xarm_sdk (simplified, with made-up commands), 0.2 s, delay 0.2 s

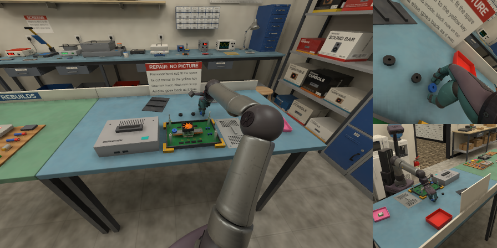R 651 -272 877, 0 0 -100, 96 -29 0, 33, tips 14 23 124, 23 70 126, 6 70 125, -10 42 57, -22 41 52. Base. Head -24 37. Camera 21 117 1341, 73 -32 -61, -41 -91 0
arm.set_servo_cartesian([651.3, -272.0, 876.6, -179.9, -0.1, 73.2])
arm.set_gripper_position(288)
arm.move_thumb(14.3, 22.7, 124.3)
arm.move_index(23.3, 70.4, 125.5)
arm.move_middle(6.3, 70.1, 125.2)
arm.move_ring(-9.9, 42.1, 57.4)
arm.move_little(-21.9, 41.0, 52.0)
base.move(0.0, 0.0, 0.0)
head.move(-24.0, 37.2)

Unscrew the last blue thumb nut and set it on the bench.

arm.set_servo_cartesian([624.1, -222.8, 937.2, -179.9, -0.1, 66.4])
arm.set_gripper_position(326)
arm.move_thumb(14.8, 20.0, 124.2)
arm.move_index(23.5, 72.9, 125.4)
arm.move_middle(6.2, 73.4, 125.1)
arm.move_ring(-9.9, 41.3, 63.2)
arm.move_little(-21.5, 39.9, 57.0)
base.move(0.1, -0.2, 0.0)
